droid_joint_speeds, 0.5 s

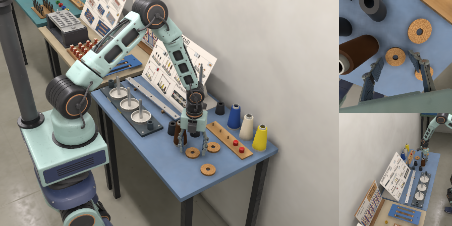R joints -10 53 -14 109 31 21 -77, 479 -18 26, 0 -1 -100, 74 -67 0, 76. Torso joints 437. Base. Camera -187 -1024 1151, 38 69 -62, 87 -49 0

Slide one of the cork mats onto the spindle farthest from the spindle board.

[0.00, 0.00, 0.00, 0.00, -0.01, 0.00, -0.01, 0.65, 0.000, 0.000, 0.000, 0.000]
